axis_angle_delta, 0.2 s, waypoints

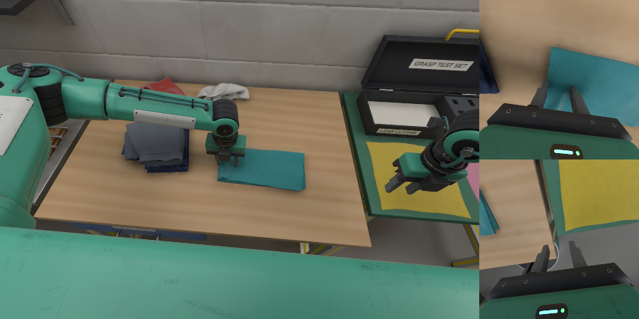R 401 -370 930, 1 1 -100, 0 -100 -1, 40. L 508 77 820, 1 0 -100, -1 -100 0, 44. Base. Head 5 57. Camera 124 4 1439, 54 5 -84, 9 -100 0

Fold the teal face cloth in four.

right position: -0.1 0.0 0.0; rotation: -0.17 0.69 0.71 0.8
left position: 0.0 -0.2 -0.2; rotation: -0.01 0.26 0.97 0.5; gripper: 3.4
base: 0.0 0.0 0.0
